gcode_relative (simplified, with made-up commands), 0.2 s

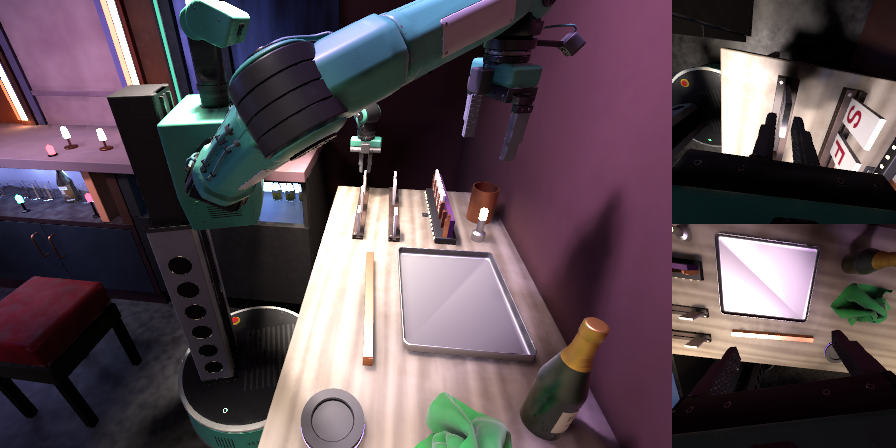R 549 -422 430, 0 0 -100, 0 -100 0, 110. L 515 243 107, 0 0 -100, 95 -31 0, 19. Base. Camera 207 -924 614, 14 84 -53, 99 -17 -1

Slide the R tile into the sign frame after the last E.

T1 G91 G1 X0.4 Y0.1 Z-0.2
T2 G91 G1 X1.1 Y-0.2 Z-12.7 A0.0 B0.0 C0.0 S13.5
